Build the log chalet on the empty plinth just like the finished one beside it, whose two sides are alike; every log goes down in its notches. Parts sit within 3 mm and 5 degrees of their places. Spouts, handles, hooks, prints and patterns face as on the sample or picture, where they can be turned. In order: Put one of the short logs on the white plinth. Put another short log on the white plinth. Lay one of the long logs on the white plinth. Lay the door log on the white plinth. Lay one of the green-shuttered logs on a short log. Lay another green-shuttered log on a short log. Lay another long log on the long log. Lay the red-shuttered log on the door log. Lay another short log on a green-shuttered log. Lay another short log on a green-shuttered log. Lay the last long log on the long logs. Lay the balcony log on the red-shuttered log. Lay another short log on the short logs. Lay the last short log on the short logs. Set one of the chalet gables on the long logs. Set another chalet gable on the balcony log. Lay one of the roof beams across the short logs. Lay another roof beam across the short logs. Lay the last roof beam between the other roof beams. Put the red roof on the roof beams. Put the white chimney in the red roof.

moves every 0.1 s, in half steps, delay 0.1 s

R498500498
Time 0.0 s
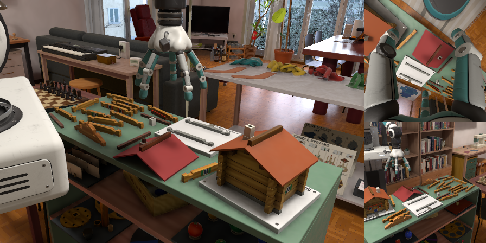C523 R490561442500600500448500585158t500410647i585472647m553573647r447573647l415472647e447439371

B500503500
B501512500
R498502498 B503524500
B504535500
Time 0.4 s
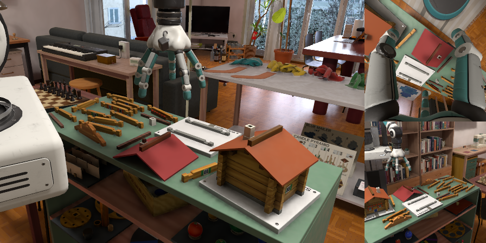C523 R488560444500600500448500585158t500410647i585472647m553573647r447573647l415472647e446439373

B505545500
B505552500
B506556500
B506558500
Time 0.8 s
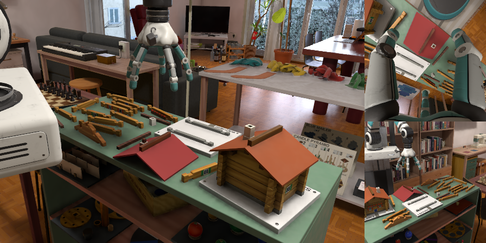C523 R479561463500600500448500585158t500410647i585472647m553573647r447573647l415472647e438439390

B506558500
B505556500
B505551500
B504543500
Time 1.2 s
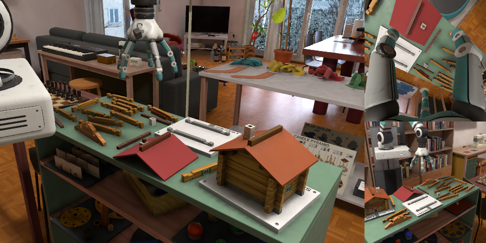C523 R467561488500600500448500585158t500410647i585472647m553573647r447573647l415472647e425439417

B503533500
B502522500
R501500494 B501511500
hold
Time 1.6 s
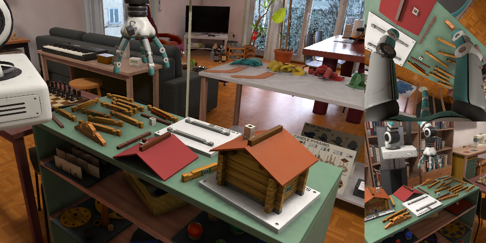C523 R463561498500600500448500585158t500410647i585472647m553573647r447573647l415472647e421439426

hold
hold
hold
R498502500
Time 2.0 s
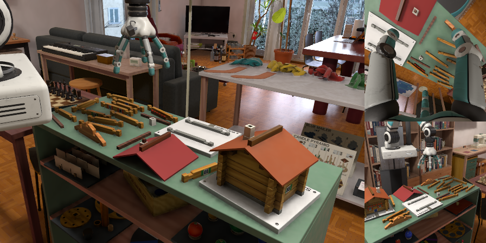C523 R463560497500600500448500585158t500410647i585472647m553573647r447573647l415472647e420439427

Ri503499499l497499499
Ri511497495l489497495
Ri514496493l486496493
Ri521493486l479493486
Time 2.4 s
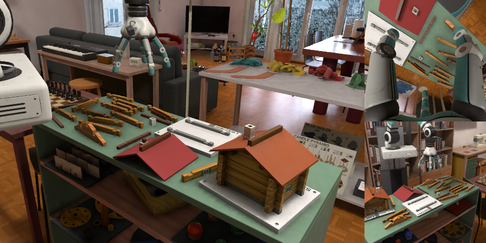C523 R463561497500600500448500585158t500410647i594470643m553573647r447573647l406470643e420439427

Ri517494488l483494488
hold
Ri507498494l493498494
hold
